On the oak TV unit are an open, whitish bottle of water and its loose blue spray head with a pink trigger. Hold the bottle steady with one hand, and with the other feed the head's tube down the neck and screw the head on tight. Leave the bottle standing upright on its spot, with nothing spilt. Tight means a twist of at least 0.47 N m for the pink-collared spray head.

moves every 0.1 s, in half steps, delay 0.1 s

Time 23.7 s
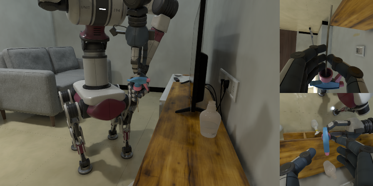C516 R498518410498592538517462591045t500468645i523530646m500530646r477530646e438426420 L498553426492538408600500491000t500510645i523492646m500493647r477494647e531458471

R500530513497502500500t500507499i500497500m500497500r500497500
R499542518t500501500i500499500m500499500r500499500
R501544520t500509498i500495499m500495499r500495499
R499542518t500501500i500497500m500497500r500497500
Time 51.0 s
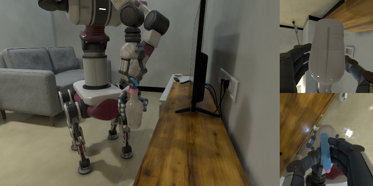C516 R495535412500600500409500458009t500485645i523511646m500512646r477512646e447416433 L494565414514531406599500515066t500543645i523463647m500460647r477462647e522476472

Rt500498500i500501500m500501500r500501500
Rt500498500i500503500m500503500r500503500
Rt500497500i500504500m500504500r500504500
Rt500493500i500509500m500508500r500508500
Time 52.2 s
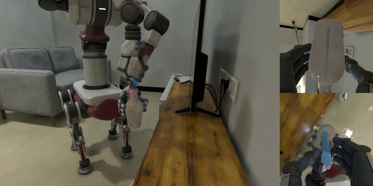C516 R495532412500600500410500457028t500476645i523522647m500522647r477522647e446414433 L494565414515531406599500515065t500542644i523463647m500460647r477462647e522476472

R502478499500470500500
R500490500502438499500
R500498500502412499500
R500500500500398500500e475514469
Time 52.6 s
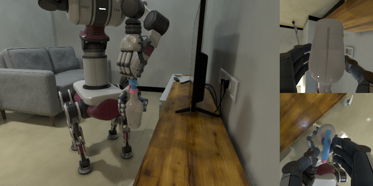C516 R495528412500600501435500424028t500476645i523522647m500522647r477522647e442412430 L494565414515531406599500515065t500542644i523463647m500460647r477462647e521476472

R500500500500394500500
R500500500500392500500
R500500500500392500500
R500500500500392500500e475520471
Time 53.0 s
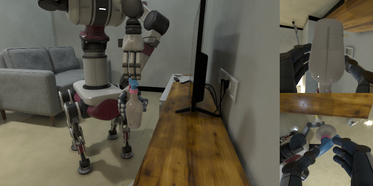C516 R495528412499600500507500400028t500476645i523522647m500522647r477522647e438416424 L494565414515531406599500515065t500542644i523463647m500460647r477462647e522476472

R500500500502394499500
R500500500502394499500
R500498500500392500500
R500500500500392500500e481524479
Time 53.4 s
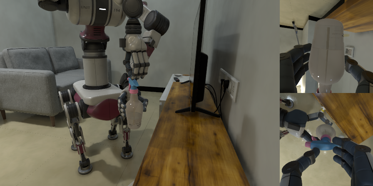C516 R495528412500600500575500434028t500476645i523522647m500522647r477522647e433420419 L494565414515531406599500515065t500542644i523463647m500460647r477462647e522476472

R500502500500392500500
R500502500500394500500
R501498502500394500500e483520485
R498500501500392500500
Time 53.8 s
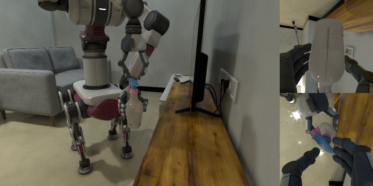C516 R495528412500600500600500507028t500476645i523522647m500522647r477522647e430425415 L494565414515531406599500515065t500542644i523463647m500460647r477462647e522476472

R499510498500416500500
R500526500500458500500
R501532502500488500500
R501530502
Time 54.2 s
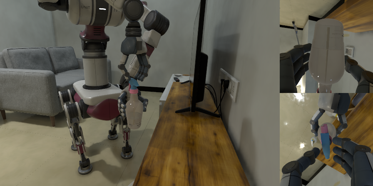C516 R495532412500600500590500544028t500476645i523522647m500522647r477522647e429429414 L494565414515531406599500515065t500542644i523463647m500460647r477462647e522476472

R500518500t500506500i500494500m500495500r500495500
hold
Rt500506500m500495500r500495500
R500500500t500506500i500494500m500494500r500495500
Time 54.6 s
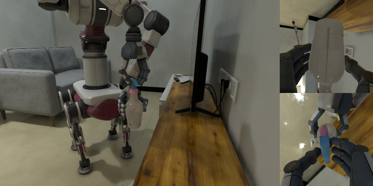C516 R495534412500600500590500544019t500481645i523517647m500518647r477518647e430430414 L494565414515531406599500515065t500542644i523463647m500460647r477462647e522476472

Rt500506500i500494500m500494500r500495500
Rt500506500i500494500m500494500r500495500
Rt500501500i500499500m500494500r500495500
Rt500503499i500498499m500498499r500499500
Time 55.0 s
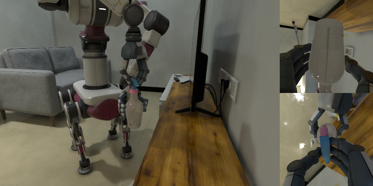C516 R495534412500600500590500544011t500484646i523513648m500513647r477514647e430430414 L494565414515531406599500515065t500542644i523463647m500460647r477462647e522476472

Rt500512495i500493497m500494497r500495498
Rt500522489i500489495m500490495r500491495
Rt500527485i500486494m500486494r500487494
Rt500526486i500486494
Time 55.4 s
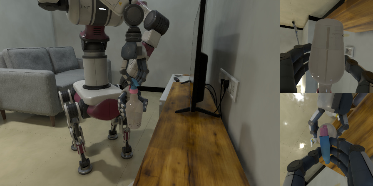C516 R495534412500600500590500544009t500486645i523512647m500512647r477513646e430430414 L494565414515531406599500515065t500542644i523463647m500460647r477462647e522476472

R500500500
Rt500525487
hold
hold
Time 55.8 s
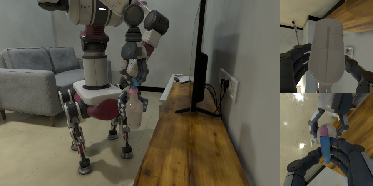C516 R495535412500600500590500544008t500486645i523512647m500512647r477512646e430431414 L494565414515531406599500515065t500542644i523463647m500460647r477462647e522476472

R500500500500544500500e501498502
R500500500500588500500
R500500500500608500500
R500500500500610500500e514480512
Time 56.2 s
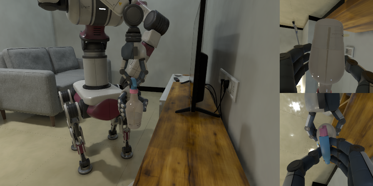C516 R495535412500600500600500495008t500486645i523512646m500512647r477513646e432428416 L494565414514531406599500515065t500542644i523463647m500460647r477462647e522476472

R500500500500610500500
R500500500500610500500e514482514
R500498500498610501500
R498498501498610501500
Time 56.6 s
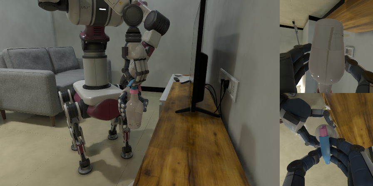C516 R495534412500600500566500425008t500486645i523512646m500512647r477513646e435424419 L494565414514531406599500515065t500542644i523463647m500460647r477462647e522476472

R500502500500610500500e522480521
R502500499499606498500
R500498500499586498500e515486516
R500498500498564501500
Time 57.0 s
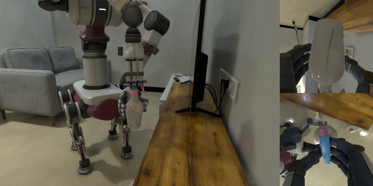C516 R495535412500600499499499400008t500486645i523512646m500512647r477513646e439420423 L494565414514531406599501515065t500542644i523463646m500460647r477462647e522476472

R500500500500552500500
R500500500500550500500
R500500500500550500500
R500500500500550500500
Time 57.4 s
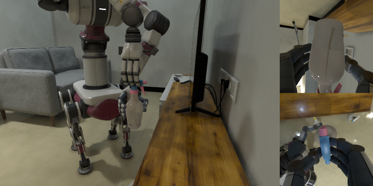C516 R495535412500600500466500406008t500486645i523512646m500512647r477513646e441419425 L494565414514531406599500515065t500542644i523463646m500460647r477462647e522476472

R500500500500548500500
R500500500498548501500e509494511
R500498500497550500500
R500500500499550498500
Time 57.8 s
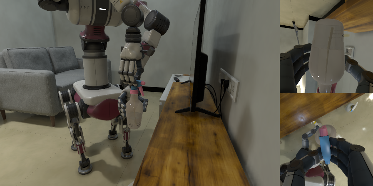C516 R495535412499600499432499427008t500486645i523512646m500512647r477513646e444418428 L494565414514531406599500515065t500542644i523463646m500460647r477462647e522476472

R502500499500550500500
R500500500500546500500
R500500500500532500500
R500498500500516500500
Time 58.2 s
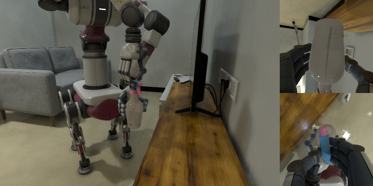C516 R495535412499600500414499449008t500486645i523512646m500512647r477513646e446417430 L494565414514532406599500515065t500542644i523463646m500460647r477462647e522476472

hold
hold
Rt500519491i500490496m500489496r500490496
Rt500507498i500497499m500496499r500496499
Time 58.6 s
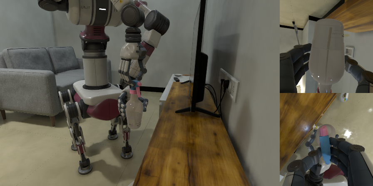C516 R495535412499600500412499453008t500486645i523512647m500512647r477513646e446417431 L494565414514531406599500515065t500542644i523463646m500460647r477462647e522476472

Rt500499500i500501500m500501500r500501500
Rt500498500i500502500m500502500r500502500
Rt500497500i500503500m500503500r500503500
Rt500496500i500504500m500504500r500504500
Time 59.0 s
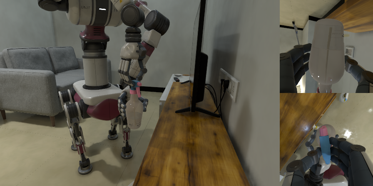C516 R495535412499600500412499453014t500483645i523514647m500515647r477516647e446417431 L494565414515532406599500515065t500542644i523463646m500460647r477462647e522476472

Rt500492500i500508500m500507500r500507500
Rr500505500
Rt500496500
hold
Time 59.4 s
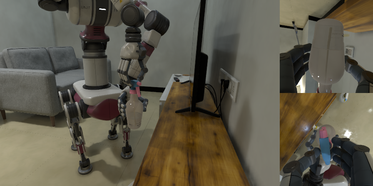C516 R495535412499600500412499453026t500477645i523521647m500521647r477521647e446417431 L494565414515531406599500515065t500542644i523463646m500460647r477462647e522476472

hold
hold
R500498500
R500486500499500498500
R500472500
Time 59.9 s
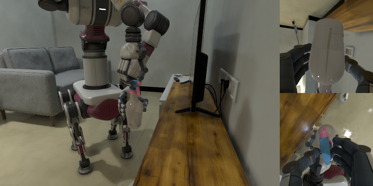C516 R495534412499600500412499453027t500477645i523522647m500522647r477522647e446416431 L494565414515531406599500515065t500542644i523463646m500460647r477462647e522476472

R500466500499494498500
R500472500499484498500
R498486501500454500500e481496482
R500494500500424500500
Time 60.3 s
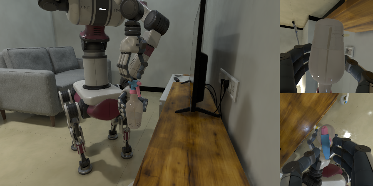C516 R495528412501600499416500445027t500477645i523522647m500522647r477522647e443412431 L494565414515531406599500515065t500542644i523463646m500460647r477462647e522476472

R500500500500404500500
R500500500500396500500
R500500500500392500500e471522467
R502500499500392500500
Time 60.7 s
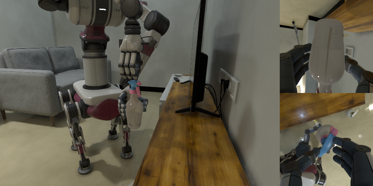C516 R495528412501600499472500404027t500477645i523522647m500522647r477522647e438415424 L494565414515531406599500515065t500542644i523463646m500460647r477462647e522476472

R500500500500394500500
R498502501501394502500
R500500500500392500500e475526471
R500500500502392499500
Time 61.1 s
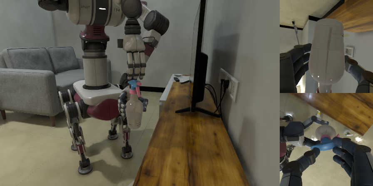C516 R495528412501600500539500408027t500477645i523522647m500522647r477522647e434418421 L494565414515531406599500515065t500542644i523463646m500460647r477462647e521476472

R500500500500392500500
R500500500500392500500
R500498500500392500500e485524484
R500500500500394500500
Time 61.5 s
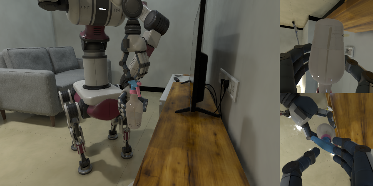C516 R495528412500600501593500463027t500477645i523522647m500522647r477522647e430423416 L494565414515531406599500515065t500542644i523463646m500460647r477462647e522476472

R500500500500394500500
R500502500500400500500e488522489
R500516500500436500500
R500532500500476500500
